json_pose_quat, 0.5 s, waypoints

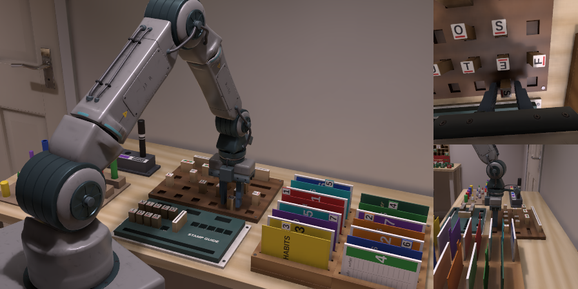R 572 113 837, 0 0 -100, 39 -92 0, 31. Base. Camera -272 -719 1532, 63 66 -41, 73 -69 1
{"arm": {"position": [0.572, 0.113, 0.837], "rotation": [0.001, 0.980, 0.201, -0.001], "gripper": 0.031}, "base": [0.000, 0.000, 0.000]}

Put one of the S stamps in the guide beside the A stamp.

{"arm": {"position": [0.572, 0.113, 0.840], "gripper": 0.010}}
